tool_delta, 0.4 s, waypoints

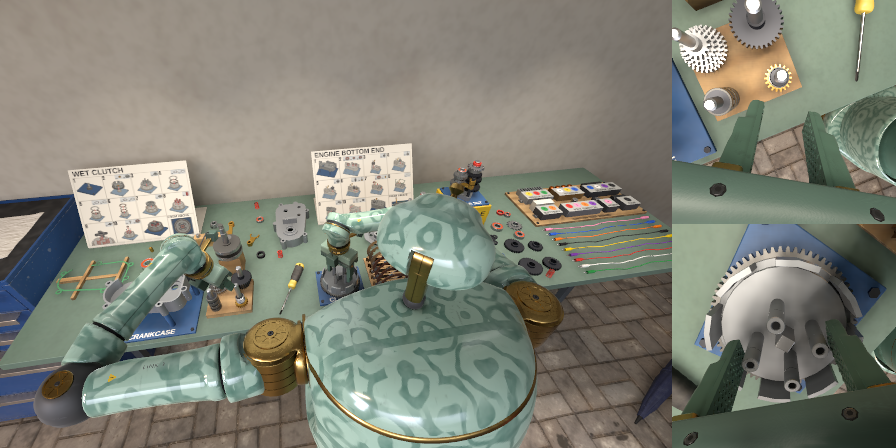R 7 793 648, 3 100 2, 80 -1 -60, 67. L -318 694 529, 14 94 31, 90 0 -43, 33. Base. Camera 865, 0 67 75, 100 1 0

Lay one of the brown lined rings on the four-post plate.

R507513402500499529500 L500500500
